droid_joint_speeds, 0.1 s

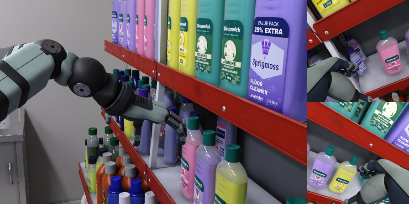R joints 159 38 58 90 66 -14 -14, 548 -223 260, 30 29 -91, 93 -32 20, 80, tips 13 -7 104, 18 86 105, 3 85 105, -10 86 102. L joints 153 31 60 97 57 -12 1, 550 119 213, 22 -37 -90, -96 -24 -14, 76, tips 13 4 105, 18 -83 106, 3 -86 105, -10 -86 102. Torso joints 786. Camera 318 -917 513, 29 93 -24, 95 -30 1

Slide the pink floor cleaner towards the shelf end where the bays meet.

[-0.13, 0.05, 0.09, 0.41, -0.10, 0.66, 0.98, 0.10, 0.001, 0.048, 0.008, 0.000, 0.000, 0.000, 0.000, -0.012, 0.000, 0.000, -0.012, -0.002, -0.24, 0.08, 0.08, 0.08, -0.26, 0.50, 0.61, 0.08, 0.000, -0.045, 0.015, 0.000, -0.013, 0.013, 0.000, 0.000, 0.000, 0.000, 0.018, 0.000, 0.000]
